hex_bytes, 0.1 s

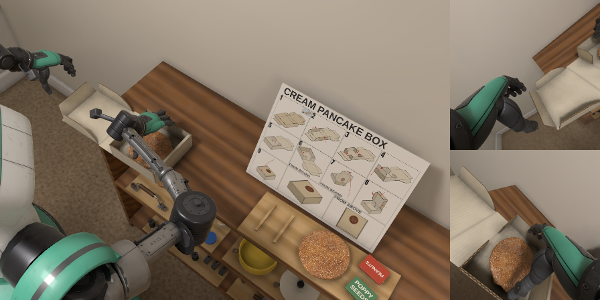R -231 1132 822, 0 100 0, 44 0 90, 96, tips 14 -26 115, 21 118 116, 4 122 114, -16 119 113, -34 115 94. L -504 1049 979, 5 100 6, -63 8 -77, 74, tips 15 -2 125, 21 -91 125, 4 -91 125, -13 -92 122, -28 -94 108. Base. Camera 1948, 0 82 57, 100 0 0

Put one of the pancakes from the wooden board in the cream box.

8018017F88008008000008137FA7FC80481C7EA80080080080080080080681A7E28008008008008008003A4800800800800800800800800800800800800800800800800800800
